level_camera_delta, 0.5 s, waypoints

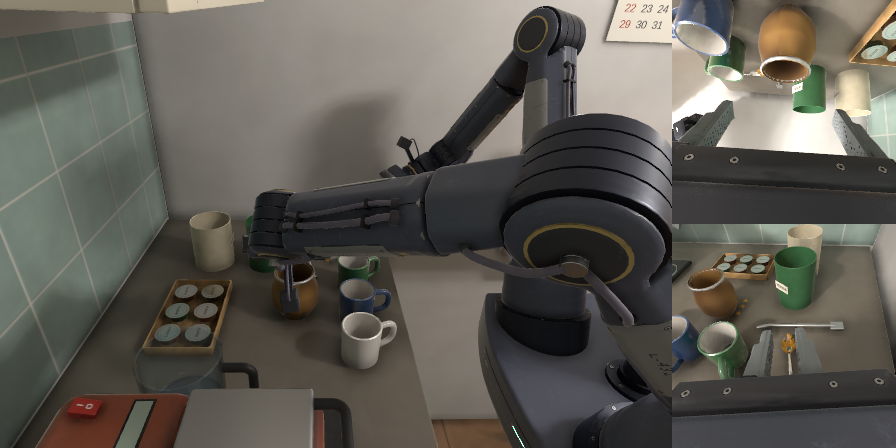R 80 424 866, -85 46 -26, -30 0 96, 24. L -62 383 596, -3 65 76, -100 0 -3, 110. Camera 563, 2 48 88, 100 -3 0

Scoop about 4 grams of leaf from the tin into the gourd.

R499499500501500500500 L500485499501500499500
